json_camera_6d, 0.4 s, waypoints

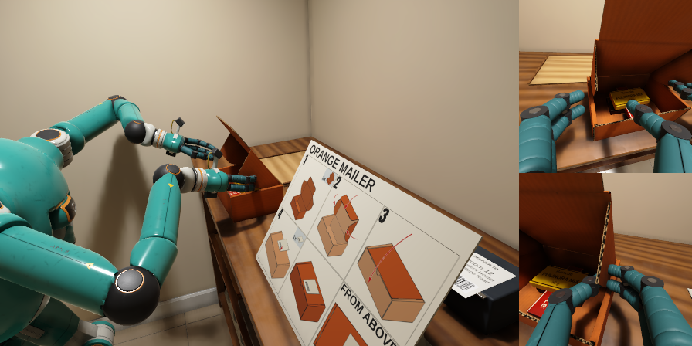R -28 23 950, 79 4 61, 60 17 -78, 0, tips 0 -7 145, 12 10 146, -12 8 145. L -161 -62 1111, 94 28 18, 8 32 -94, 59, tips 0 39 145, 12 -38 146, -12 -38 147. Base. Camera 1333, -8 -93 -37
{"right": {"position": [-0.028, 0.023, 0.950], "rotation": [0.136, -0.984, -0.114, 0.598, 0.173, -0.783], "gripper": 0.000, "thumb": [0.000, -0.007, 0.145], "index": [0.012, 0.010, 0.146], "middle": [-0.012, 0.008, 0.145]}, "left": {"position": [-0.161, -0.062, 1.111], "rotation": [0.324, -0.904, -0.279, 0.083, 0.321, -0.943], "gripper": 0.059, "thumb": [0.000, 0.039, 0.145], "index": [0.012, -0.038, 0.146], "middle": [-0.012, -0.038, 0.147]}, "base": [0.000, 0.000, 0.000]}

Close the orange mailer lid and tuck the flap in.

{"right": {"position": [-0.028, 0.025, 0.952], "rotation": [0.136, -0.985, -0.105, 0.601, 0.166, -0.782], "gripper": 0.000, "thumb": [0.000, 0.008, 0.136], "index": [0.012, -0.007, 0.139], "middle": [-0.012, 0.007, 0.145]}, "left": {"position": [-0.166, -0.063, 1.094], "rotation": [0.315, -0.899, -0.304, 0.109, 0.352, -0.930], "gripper": 0.060, "thumb": [0.000, 0.039, 0.145], "index": [0.012, -0.038, 0.146], "middle": [-0.012, -0.038, 0.146]}, "base": [0.000, 0.000, 0.000]}
